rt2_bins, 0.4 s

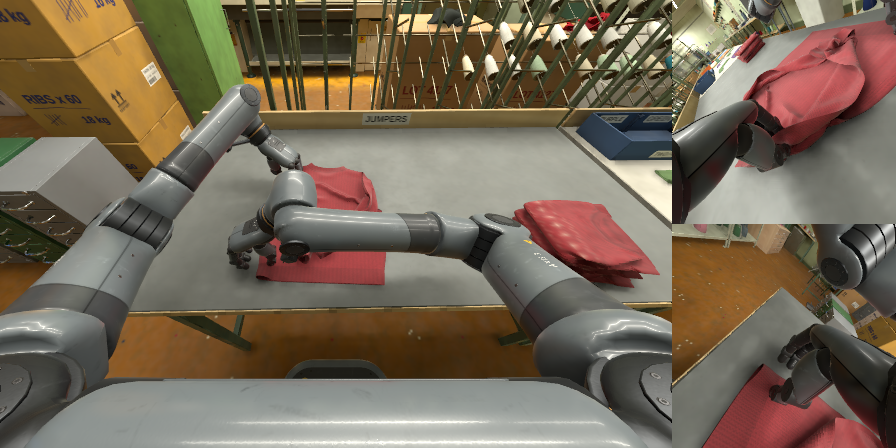R 364 179 22, 0 3 -100, -2 100 3, 37, tips 17 20 124, 26 73 125, 6 74 125, -15 74 121. L 626 143 20, -1 -1 -100, 28 96 -1, 0, tips 18 -48 120, 25 -59 125, 6 -56 124, -13 -51 121. Base. Head 0 53. Camera 124 0 482, 60 0 -80, 0 -100 0

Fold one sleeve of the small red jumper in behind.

0 128 128 121 128 128 128 155 128 128 128 128 128 128 128 128 128 128 128 128 128 128 128 128 128 128 255 128 128 128 128 128 128 128 128 128 128 128 128 128 128 128 128 128
